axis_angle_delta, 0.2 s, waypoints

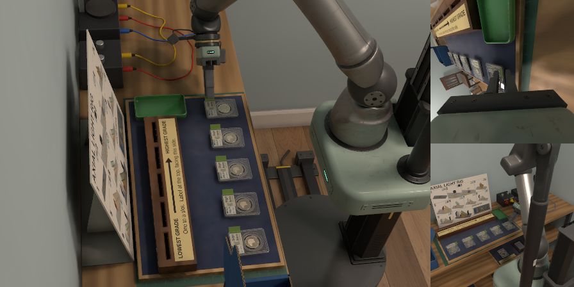R 409 -122 865, 0 67 -74, 1 -74 -67, 14. Camera 642 1015 2043, -15 -63 -76, -99 14 7

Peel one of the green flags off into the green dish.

position: 0.0 0.0 0.0; gripper: 0.0
